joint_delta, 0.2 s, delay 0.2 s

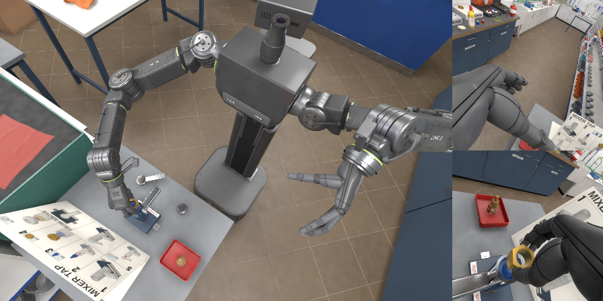R joints 60 41 -63 83 82 -58 -11, 586 -145 191, -11 10 -99, 70 72 -1, 29, tips 13 18 104, 20 59 105, 5 59 105, -8 36 47, -18 35 43. L joints 7 115 34 119 103 -62 116, 449 256 628, 50 -68 -54, -71 -68 21, 81, tips 13 10 103, 18 -89 104, 3 -89 105, -11 -90 102, -24 -88 86. Torso joints 813. Base. Camera 654 175 1049, -45 -18 -88, -55 83 11

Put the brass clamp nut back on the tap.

R483492478474503538475485t502522493i499490498m500490497r500500500l500500500 L500501501499502499499500 T499 B500500500
